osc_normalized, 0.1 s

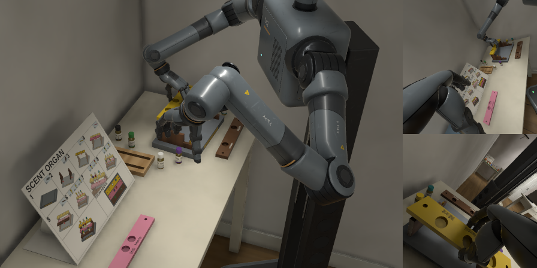R 320 -464 145, 0 0 -100, -83 55 0, 44, tips 17 16 124, 26 76 125, 6 76 125, -15 77 121. L 431 303 521, 1 0 -100, -36 93 -1, 96, tips 17 13 122, 29 -106 123, 6 -107 125, -18 -107 121. Base. Camera 617 1311 1308, -18 -79 -59, -98 19 4

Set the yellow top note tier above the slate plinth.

[0.001, -0.003, -0.016, 0.000, 0.000, 0.000, 0.39, 0.000, 0.000, 0.000, 0.000, 0.000, 0.000, 0.000, 0.000, 0.000, 0.000, 0.000, 0.000, 0.000, 0.000, 0.000, 0.000, 0.000, 0.000, -1.00, 0.000, 0.000, 0.000, 0.000, 0.000, 0.000, 0.000, 0.000, 0.000, 0.000, 0.000, 0.000, 0.000, 0.000, 0.000]
